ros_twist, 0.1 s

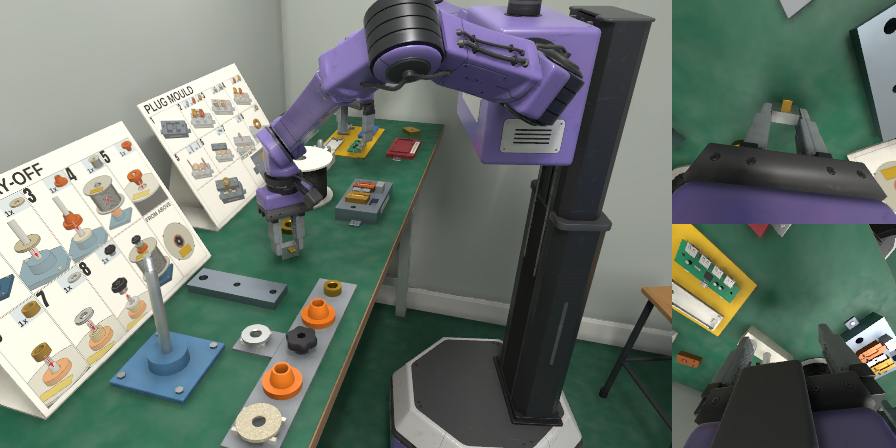R 376 -245 104, 0 0 -100, -65 76 0, 94. L 493 217 28, 0 0 -100, 83 55 0, 35. Base. Camera 340 1093 553, 6 -88 -48, -100 -6 -1

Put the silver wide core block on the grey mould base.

right_twist: {linear: {x: 0.000, y: 0.000, z: 0.000}, angular: {x: 0.00, y: 0.00, z: 0.00}}
right_gripper: {position: 0.094}
left_twist: {linear: {x: 0.000, y: -0.001, z: 0.051}, angular: {x: 0.00, y: 0.00, z: 0.00}}
left_gripper: {position: 0.000}
cmd_vel: {linear: {x: 0.000, y: 0.000}, angular: {z: 0.00}}
